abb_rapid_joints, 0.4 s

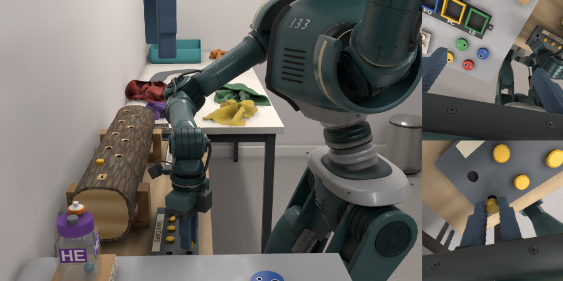R joints 61 -5 -89 82 -120 89 -60, 354 117 46, 1 1 -100, -54 -84 -1, 17. L joints 151 53 -126 87 -57 107 -148, 416 347 482, 0 0 -100, 6 -100 0, 110. Torso joints 423. Base. Camera 465 975 571, -17 -93 -34, -98 18 0
T_ROB_R: MoveAbsJ [60.8,-4.8,-89.4,82.0,-119.7,88.7,-60.0], vmax, fine, tool0;
T_ROB_R: g_MoveTo 16.7;
T_ROB_L: MoveAbsJ [151.0,52.6,-126.1,87.0,-57.2,107.5,-148.3], vmax, fine, tool0;
T_ROB_L: g_MoveTo 110.0;
Set_torso [423.2];
Set_base [0.0,0.0,0.0];

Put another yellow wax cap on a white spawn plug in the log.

T_ROB_R: MoveAbsJ [67.4,3.2,-82.5,92.3,-113.0,96.3,-60.8], vmax, fine, tool0;
T_ROB_R: g_MoveTo 8.0;
T_ROB_L: MoveAbsJ [151.0,52.5,-126.1,86.8,-57.2,107.5,-148.3], vmax, fine, tool0;
